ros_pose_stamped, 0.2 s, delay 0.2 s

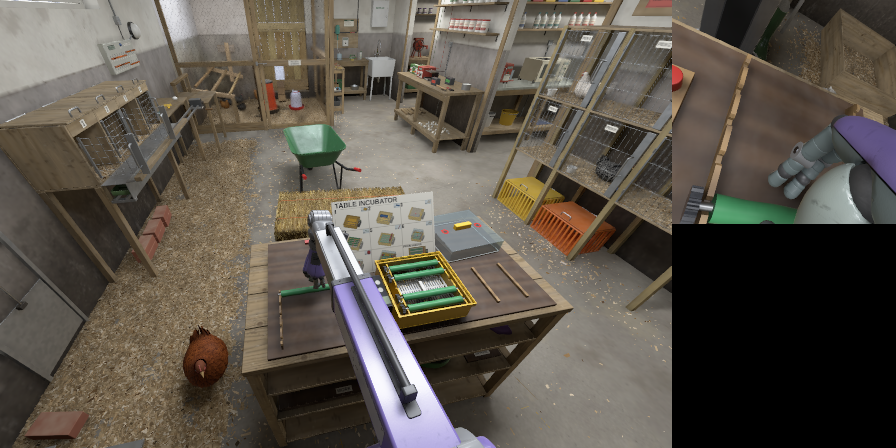R 659 9 943, 22 -13 -97, -85 47 -25, 27, tips 15 27 122, 24 69 123, 6 69 123, -8 31 79, -18 32 70. Base. Camera 39 146 1696, 75 -23 -62, -29 -96 0
pose: {position: {x: 0.6593, y: 0.0087, z: 0.9432}, orientation: {x: -0.504, y: 0.854, z: -0.112, w: 0.063}}
gripper: {position: 0.0274}
thumb: {thumb_x: 0.0149, thumb_y: 0.0266, thumb_z: 0.1220}
index: {index_x: 0.0243, index_y: 0.0691, index_z: 0.1235}
middle: {middle_x: 0.0062, middle_y: 0.0688, middle_z: 0.1225}
ring: {ring_x: -0.0083, ring_y: 0.0310, ring_z: 0.0786}
little: {little_x: -0.0180, little_y: 0.0322, little_z: 0.0702}
base: {forward: 0.0000, left: 0.0000, turn_left: 0.000}

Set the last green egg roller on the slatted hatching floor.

pose: {position: {x: 0.6671, y: 0.0463, z: 0.9350}, orientation: {x: -0.622, y: 0.769, z: -0.115, w: 0.090}}
gripper: {position: 0.0268}
thumb: {thumb_x: 0.0148, thumb_y: 0.0270, thumb_z: 0.1220}
index: {index_x: 0.0243, index_y: 0.0692, index_z: 0.1235}
middle: {middle_x: 0.0061, middle_y: 0.0686, middle_z: 0.1224}
ring: {ring_x: -0.0083, ring_y: 0.0309, ring_z: 0.0783}
little: {little_x: -0.0178, little_y: 0.0322, little_z: 0.0711}
